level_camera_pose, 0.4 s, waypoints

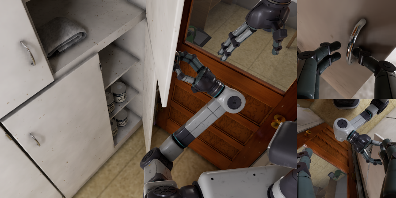R 288 437 490, 1 100 2, -99 1 -11, 126, tips 0 -75 146, 12 74 147, -12 74 147. L 120 584 602, -82 -35 45, -48 0 -87, 21, tips 0 20 145, 12 -18 147, -12 -18 147. Camera 1946, 3 80 60, 100 -4 0
R572609372501600502401501489126t500500500i500500500m500500500 L530646401418465545452500413021t500500500i500500500m500500500

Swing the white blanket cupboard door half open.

L538648397418465546451500413036t500509500i500491500m500490500
